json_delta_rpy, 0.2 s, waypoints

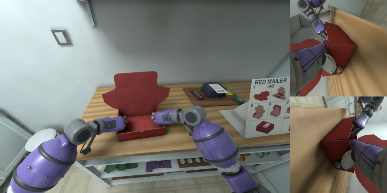R 503 -113 30, 67 1 -74, -6 100 -4, 5, tips 13 38 123, 21 58 124, 4 59 124, -13 58 122. L 482 110 28, 66 2 -75, -8 100 -4, 6, tips 12 -35 124, 21 -55 124, 4 -57 124, -12 -57 121. Base. Head -4 40. Camera 160 -6 489, 76 -6 -64, -7 -100 0

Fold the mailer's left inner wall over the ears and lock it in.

{"right": {"position": {"x": 0.9, "y": 0.7, "z": -0.1}, "rotation": {"roll": 2.0, "pitch": 0.3, "yaw": 2.0}, "grip": 0.00, "thumb": {"thumb_x": 1.0, "thumb_y": 11.0, "thumb_z": -4.0}, "index": {"index_x": 0.0, "index_y": -5.0, "index_z": -2.0}, "middle": {"middle_x": 0.1, "middle_y": -1.7, "middle_z": -0.7}, "ring": {"ring_x": 0.1, "ring_y": -1.3, "ring_z": -0.4}}, "left": {"position": {"x": 0.2, "y": -0.3, "z": -5.8}, "rotation": {"roll": -0.6, "pitch": -1.0, "yaw": -1.0}, "grip": 0.00, "thumb": {"thumb_x": 3.0, "thumb_y": -7.0, "thumb_z": -2.0}, "index": {"index_x": 0.0, "index_y": 2.0, "index_z": -1.0}, "middle": {"middle_x": 0.0, "middle_y": 0.1, "middle_z": 0.0}, "ring": {"ring_x": 0.1, "ring_y": 0.9, "ring_z": -0.3}}}
